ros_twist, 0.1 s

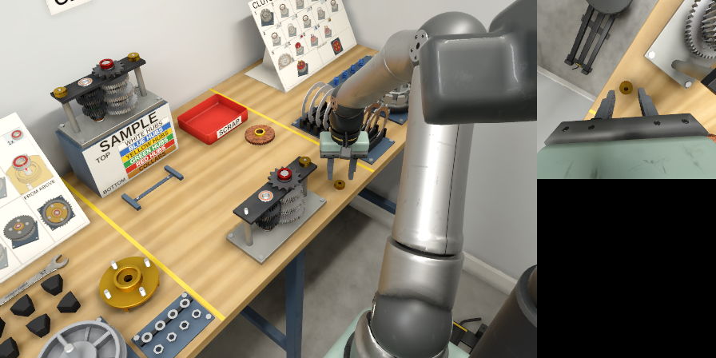R 386 -343 44, 0 0 -100, 77 64 0, 41. Base. Camera -32 361 816, 49 -52 -70, -75 -66 -3

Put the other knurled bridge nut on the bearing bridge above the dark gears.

twist: {linear: {x: -0.004, y: -0.002, z: -0.041}, angular: {x: 0.00, y: 0.00, z: 0.00}}
gripper: {position: 0.041}
cmd_vel: {linear: {x: 0.000, y: 0.000}, angular: {z: 0.00}}
